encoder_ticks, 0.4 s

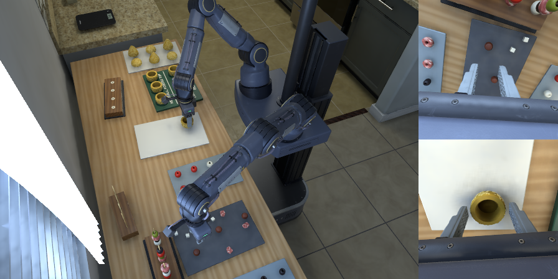R joints -7 42 17 104 -40 51 51, 440 -76 51, 0 0 -100, -1 -100 0, 67. L joints 21 56 -11 22 -9 93 -17, 599 507 166, 0 0 -100, 19 -98 0, 33. Torso joints 536. Base. Camera 716 932 1191, -22 -59 -78, -93 36 0
1971,2524,2241,3234,1587,2623,2630,67,2286,2682,1920,2300,1949,3110,1858,33,536,0,0,2048

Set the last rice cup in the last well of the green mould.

1969,2538,2231,3238,1576,2603,2638,67,2286,2681,1920,2300,1949,3110,1858,33,536,0,0,2048
